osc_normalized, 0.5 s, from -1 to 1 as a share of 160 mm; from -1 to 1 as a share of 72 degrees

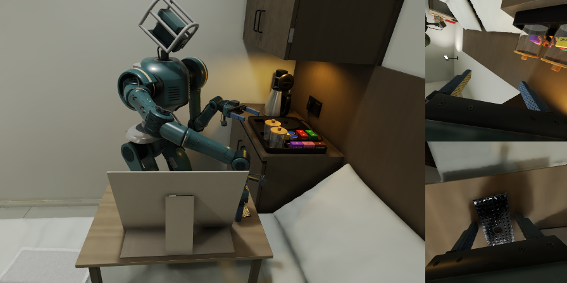R 586 -312 842, 0 0 -100, 66 -75 0, 82. L 466 67 1067, 97 -24 -1, 24 97 0, 104. Base. Camera 835 -1026 1494, -40 80 -45, 87 48 7

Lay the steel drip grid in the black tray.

[-0.002, 0.001, -0.002, 0.000, 0.000, 0.000, -0.08, 0.000, 0.000, 0.000, 0.000, 0.000, 0.000, -0.90, 0.000, 0.000, 0.000]
